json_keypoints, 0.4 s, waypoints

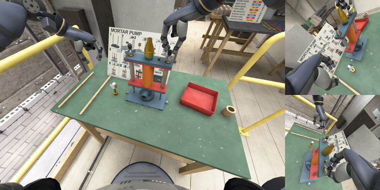R 499 -100 1074, 0 1 -100, 74 67 1, 15, tips 15 31 124, 24 58 125, 5 63 125, -10 43 56, -22 41 51. L 559 223 996, 0 1 -100, -60 80 1, 34, tips 15 -22 124, 24 -71 125, 7 -71 125, -10 -40 66, -21 -39 60. Base. Camera 127 0 1262, 64 0 -77, 0 -100 0
{"right": {"points": [498.7, -101.1, 1194.4, 485.9, -111.8, 1074.3, 511.7, -88.6, 1074.5], "thumb": [14.9, 30.6, 124.3], "index": [23.5, 57.7, 124.6], "middle": [4.7, 62.9, 124.9], "ring": [-10.0, 42.8, 56.0], "little": [-21.8, 41.1, 51.0]}, "left": {"points": [558.7, 222.5, 1116.4, 542.2, 244.8, 996.5, 574.9, 201.5, 996.2], "thumb": [15.3, -21.9, 124.3], "index": [23.6, -71.3, 125.4], "middle": [6.8, -71.1, 125.1], "ring": [-9.8, -40.3, 66.0], "little": [-21.2, -38.8, 59.8]}, "base": [0.0, 0.0, 0.000]}

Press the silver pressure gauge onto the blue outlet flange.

{"right": {"points": [468.4, -148.7, 1208.5, 448.6, -164.5, 1088.4, 488.2, -131.3, 1088.6], "thumb": [14.9, 23.6, 124.3], "index": [24.0, 70.0, 125.6], "middle": [5.5, 70.7, 124.9], "ring": [-9.9, 40.8, 63.6], "little": [-20.8, 39.1, 57.0]}, "left": {"points": [554.5, 175.2, 1034.1, 533.6, 191.8, 914.0, 576.5, 158.4, 914.2], "thumb": [15.5, -21.8, 124.3], "middle": [6.7, -70.8, 125.4], "ring": [-9.9, -40.3, 65.6], "little": [-20.9, -38.7, 59.9]}, "base": [-0.1, 0.0, 0.000]}
